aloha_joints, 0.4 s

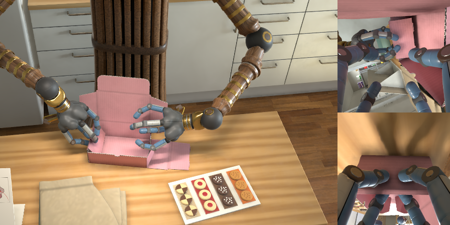R joints 57 61 -107 107 75 -60 -85, 582 -78 924, 0 50 -87, -71 61 35, 30, tips 0 -25 179, 25 0 179, 0 25 179, -25 0 179. L joints 71 53 -106 94 125 -58 -57, 587 111 997, -3 -94 -33, -55 29 -78, 78, tips 0 48 179, 49 0 179, 0 -49 179, -49 0 179. Torso joints 489. Base. Camera 1837 226 2365, -70 0 -71, -5 100 5
[1.239, 0.931, -1.847, 1.639, 2.189, -1.020, -0.990, 0.40, 0.000, 0.048, 0.179, 0.049, 0.000, 0.179, 0.000, -0.049, 0.179, -0.049, 0.000, 0.179, 0.991, 1.059, -1.873, 1.869, 1.308, -1.039, -1.476, 0.16, 0.000, -0.025, 0.179, 0.025, 0.000, 0.179, 0.000, 0.025, 0.179, -0.025, 0.000, 0.179, 0.489, 0.000, 0.000, 0.000]

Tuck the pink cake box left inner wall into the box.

[1.265, 0.897, -1.882, 1.597, 2.239, -1.023, -0.932, 0.40, 0.000, 0.049, 0.179, 0.049, 0.000, 0.179, 0.000, -0.049, 0.179, -0.049, 0.000, 0.179, 0.992, 1.057, -1.873, 1.867, 1.309, -1.037, -1.478, 0.08, 0.000, -0.024, 0.178, 0.022, 0.004, 0.177, 0.004, 0.021, 0.178, -0.023, -0.001, 0.179, 0.489, 0.000, 0.000, 0.000]
